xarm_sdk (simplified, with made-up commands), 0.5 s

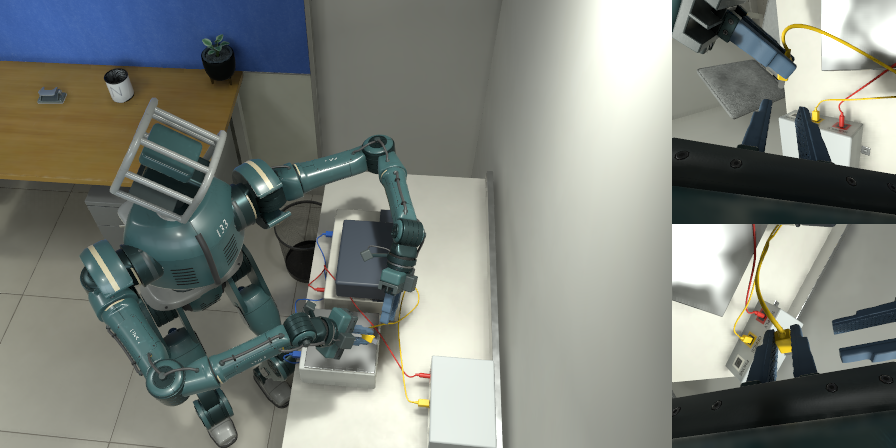R 482 213 238, 19 72 -67, -24 69 68, 16. L 492 274 281, 37 -57 -73, -27 69 -68, 28. Base. Camera 1100 -257 1680, -51 34 -79, 59 80 -4
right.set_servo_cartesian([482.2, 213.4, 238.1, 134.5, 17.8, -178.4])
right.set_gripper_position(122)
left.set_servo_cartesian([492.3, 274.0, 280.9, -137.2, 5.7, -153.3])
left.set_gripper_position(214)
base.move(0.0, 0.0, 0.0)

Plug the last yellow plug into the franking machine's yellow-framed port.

right.set_servo_cartesian([443.2, 112.1, 200.3, 153.0, 21.1, -164.7])
right.set_gripper_position(0)
left.set_servo_cartesian([489.3, 279.3, 287.9, -137.3, 5.6, -153.3])
base.move(-0.1, 0.0, 0.0)
